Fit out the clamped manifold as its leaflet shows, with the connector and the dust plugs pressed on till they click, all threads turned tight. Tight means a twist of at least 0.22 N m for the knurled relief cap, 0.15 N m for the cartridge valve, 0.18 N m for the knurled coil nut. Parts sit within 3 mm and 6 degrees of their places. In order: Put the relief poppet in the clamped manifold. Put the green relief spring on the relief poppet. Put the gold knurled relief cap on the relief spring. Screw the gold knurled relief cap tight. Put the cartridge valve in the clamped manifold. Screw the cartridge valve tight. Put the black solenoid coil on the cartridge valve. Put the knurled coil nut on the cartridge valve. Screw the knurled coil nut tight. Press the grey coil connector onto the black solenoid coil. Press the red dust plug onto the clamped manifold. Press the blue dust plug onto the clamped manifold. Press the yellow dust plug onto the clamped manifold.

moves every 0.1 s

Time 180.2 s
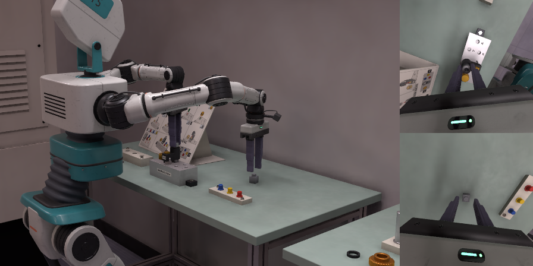C513 R549653749500600500440500420045e512570686 L476634768500600500448500414027e427572825

L500500501500558500500e501505500
L500500501501558500500
L500500501501558500500
L500500502500558500500e501503500
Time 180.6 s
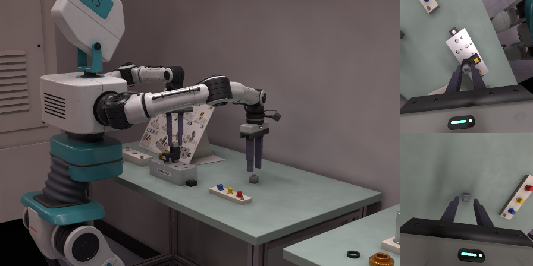C513 R549653749500600500441500420045e512570686 L476635768500600500401500485027e427575825

L500500502500558500500
L500500502501558500500
L500500502501558500500
L501500502500558500500e501502499
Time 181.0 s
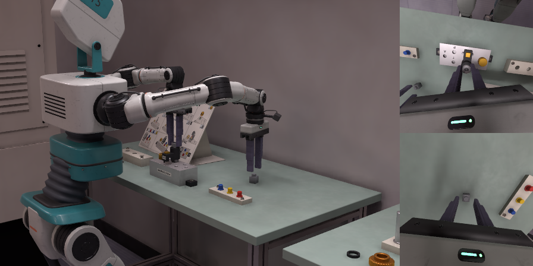C513 R549653749500600500440500420045e512570686 L476635768500600500425500566027e428577825

L501500501500558500500
L501500501500558500500
L501500501500558499500
L501500501500558499500e500503501
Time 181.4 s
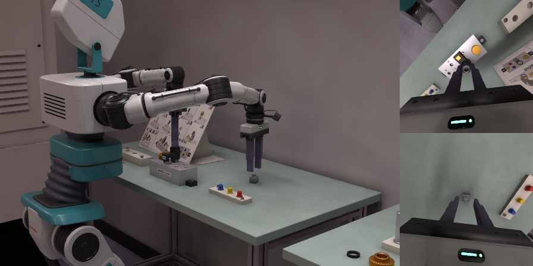C513 R549653749500600500441500420045e512570686 L476635768500600500503500600027e428579825

L501500501500558500500
L501500501500545500500
L501500501500522499500
hold
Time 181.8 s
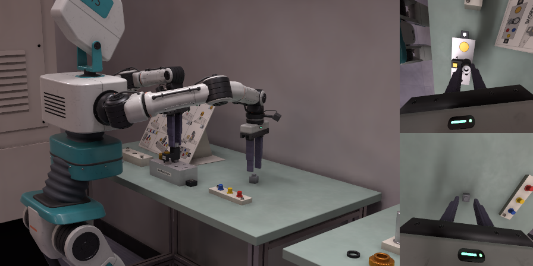C513 R549653749500600500440500420045e512570686 L476635769500600500561500579027e428580825

hold
L501500500500500500511
hold
hold
hold
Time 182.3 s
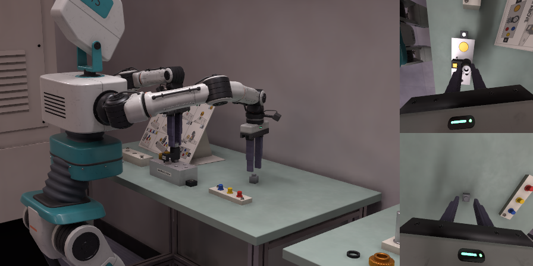C513 R549653749500600500441500420045e512570686 L476635769500600500562500578027e428580825

hold
L500500500
L500500500500495500500
L500500500500475500500e500495499
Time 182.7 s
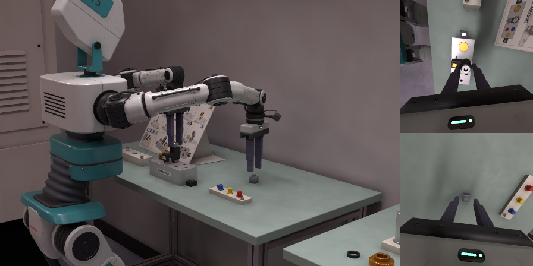C513 R549653749500600500441500420045e512570686 L476635769500600500560500580038e428580825

L500500500500454500500
L500500500500444500500
L500500500500442500500
L500500500500442500500e499495501
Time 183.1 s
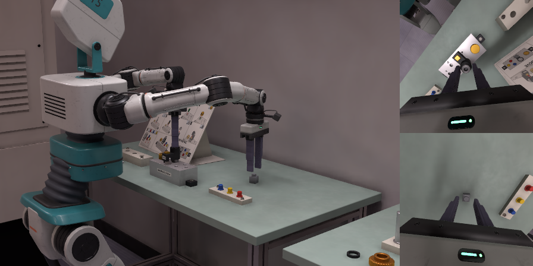C513 R549653749500600500441500420045e512570686 L476635769500600500487500599038e428579825

L500500500500442500500
L499500500500442500500
L500501500500442500500e499495500
L500500500500442500500
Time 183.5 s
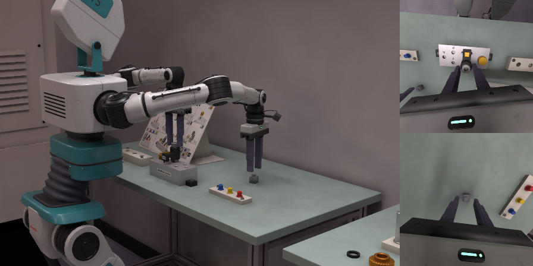C513 R549653749500600500440500420045e512570686 L476635769500600500416500554038e427577825

L500499500500442500500
L500499500500442500500e500495499
L500500500500442500500
L500500500500442500500e499492499
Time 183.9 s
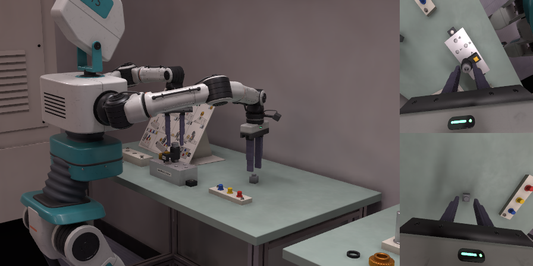C513 R549653749500600500441500420045e512570686 L476635769500600500405500470038e427575825

L500500500500441500500
L500500500500441500500
L500500500500442500500e499493499
L500500500500442500500
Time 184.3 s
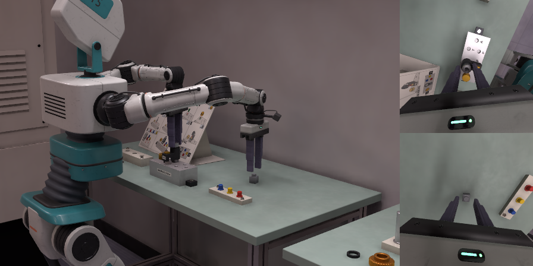C513 R549653749500600500441500420045e512570686 L476635769500600501463501407038e427571825

L500500500499442500500
L500500500499442500500e498492500
L500500500500442500500
L500500499500442500500
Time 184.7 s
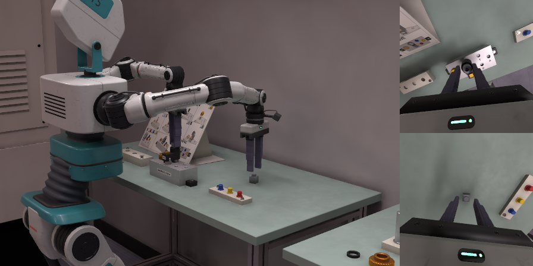C513 R549653749500600500441500420045e512570686 L476635769500600500548500412038e426568825

L500500500500442500500e498490498
L500500500500442500500
L500500500500442500500
L500500500499442500500
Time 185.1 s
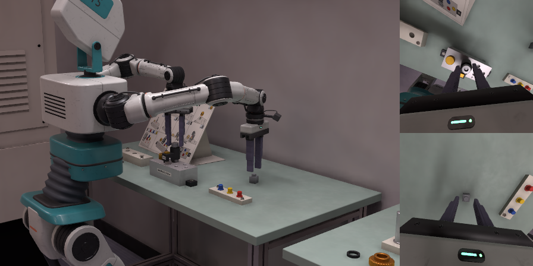C513 R549653749500600500440500420045e512570686 L476635769500600501598500480038e425564824

L500500500499446500462e497490499
L500500500500466500500
hold
L500500500500498500500
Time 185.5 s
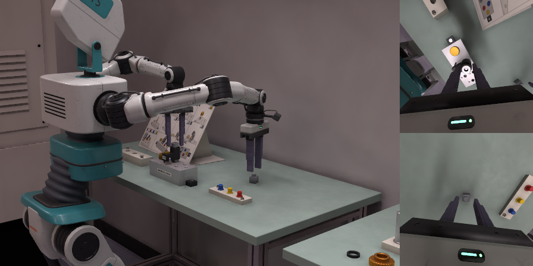C513 R549653749500600500440500420045e512570686 L476635769500600500595500532032e425561823

hold
hold
L500500500500505499500
L500500500500525499500
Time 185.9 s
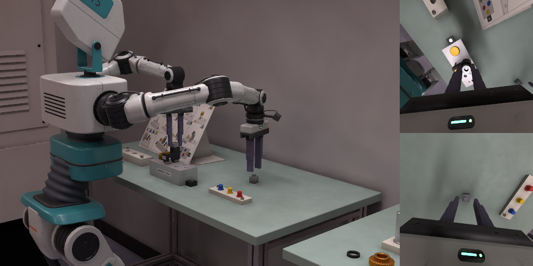C513 R549653749500600500441500420045e512570686 L476635769500600500596500529027e425562823

L500500500500546500500
L500500500500556500500e502509502
L500500500500558500500
L500500500500558500500
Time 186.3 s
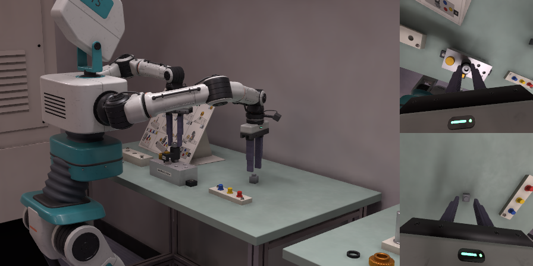C513 R549653749500600500441500420045e512570686 L476635769500600500589500455027e425566824

L500500501500558500500e502508501
L500500501500558500500
L500500501500558500500
L500500501500558500500e501506501
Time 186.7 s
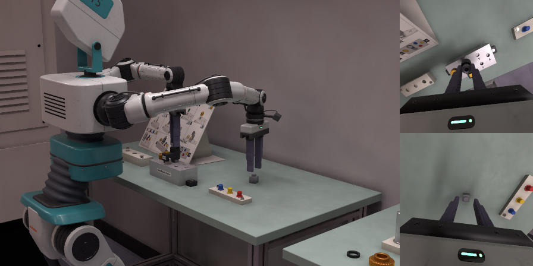C513 R549653749500600500440500420045e512570686 L476635768500600500522500403027e426570825

L500500501500558500500
L500500501500558500500
L500500501500558500500
L500500501500559500500e501504500
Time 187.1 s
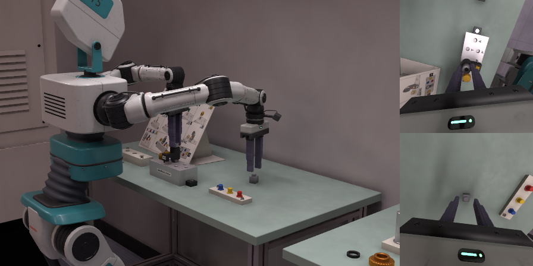C513 R549653749500600500440500420045e512570686 L476635768500600500440500420027e427573825

L500500501500559500500
L500500501500558500500
L500500501500558500500
L500500501500558500500e500504501
